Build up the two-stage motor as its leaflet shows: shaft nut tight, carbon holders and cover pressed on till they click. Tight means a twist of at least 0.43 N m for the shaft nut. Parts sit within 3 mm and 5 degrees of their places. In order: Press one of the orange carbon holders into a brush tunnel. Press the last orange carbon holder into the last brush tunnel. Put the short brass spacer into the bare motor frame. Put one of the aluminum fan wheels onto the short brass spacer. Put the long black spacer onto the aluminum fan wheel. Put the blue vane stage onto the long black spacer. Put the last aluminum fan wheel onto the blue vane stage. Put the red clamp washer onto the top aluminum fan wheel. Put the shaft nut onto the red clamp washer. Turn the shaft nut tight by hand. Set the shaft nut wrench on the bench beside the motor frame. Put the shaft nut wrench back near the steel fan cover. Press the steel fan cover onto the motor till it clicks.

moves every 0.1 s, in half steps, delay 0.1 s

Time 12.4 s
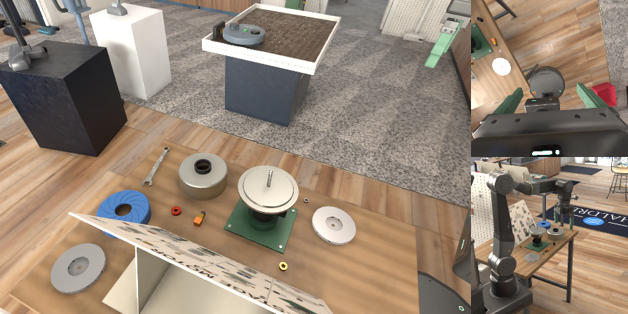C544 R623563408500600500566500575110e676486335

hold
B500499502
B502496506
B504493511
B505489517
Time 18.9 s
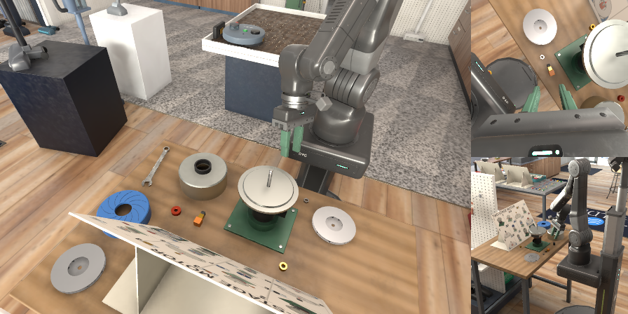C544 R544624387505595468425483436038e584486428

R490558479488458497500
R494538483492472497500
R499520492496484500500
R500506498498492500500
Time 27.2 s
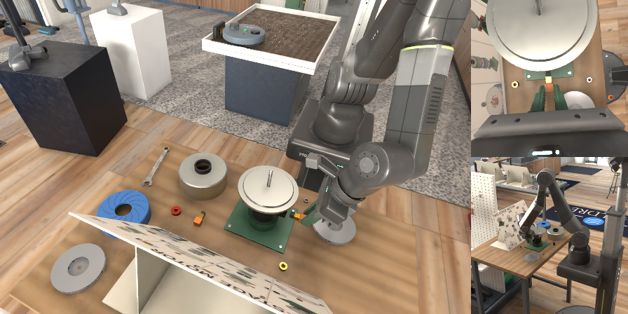C544 R548635344467593514542502591017e586502380

R481500512
R479498512
R479498512
R479498512
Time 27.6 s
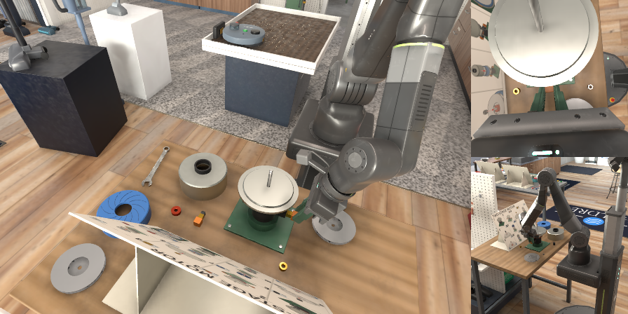C544 R543635346467594513542502591017e583501381

R479498512
R479498512
R483498510
hold
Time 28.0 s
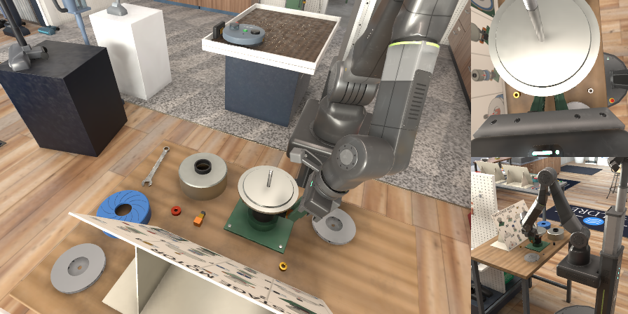C544 R541635347468594512541502591017e581501381

hold
R495498506
R500498502502500502510
hold
R500498504
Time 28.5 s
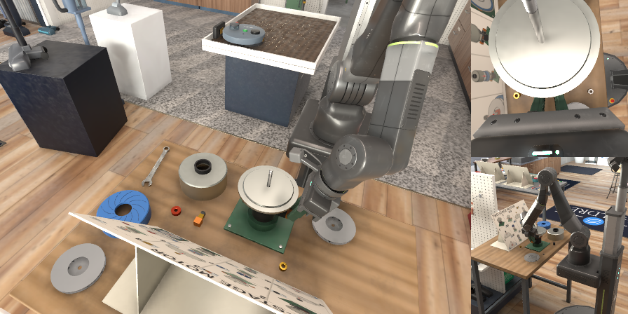C544 R541635347468594513542502591017e581501381

hold
R504498500500500502500
R521498492
R536498480500496500500
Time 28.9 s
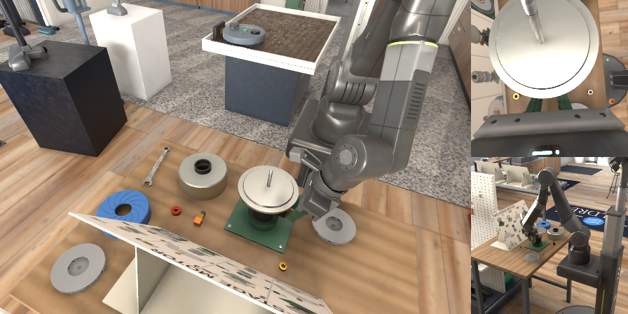C544 R541635348467593513542502591027e582501381

R543492456497482492500
R533484435495466485511
R500474418494452479500
R467470410496446476500
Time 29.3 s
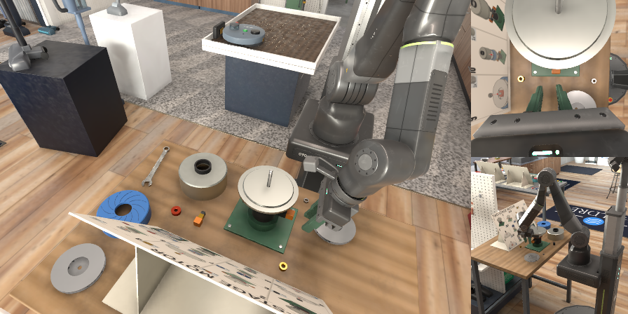C544 R549633338470595507529502596027e586501381

R431474429499444474500
R406486456501442474500
R393496485503442474500
R391504507507440475500
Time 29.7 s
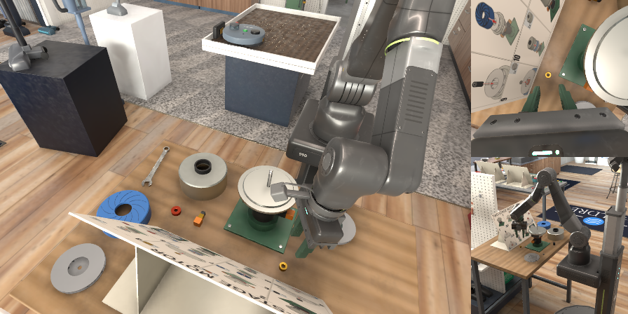C544 R536628323488599498489501599038e575503379

R391508523510440477500
R392512533512442479500
R397518544514442479500
R400522552516442482500
